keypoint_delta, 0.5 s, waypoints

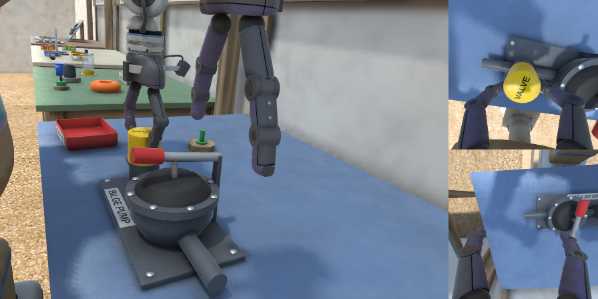R 8 85 294, 0 100 0, -40 0 92, 126, tips 0 -74 146, 0 74 147. L -126 198 566, 0 100 -1, 67 -1 -74, 50, tips 0 32 145, 0 -35 146. Base. Camera 305, 3 34 94, 100 -10 0

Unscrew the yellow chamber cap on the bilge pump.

R500500500 L500499503507501567493499436t500461483i500550477 B500500500
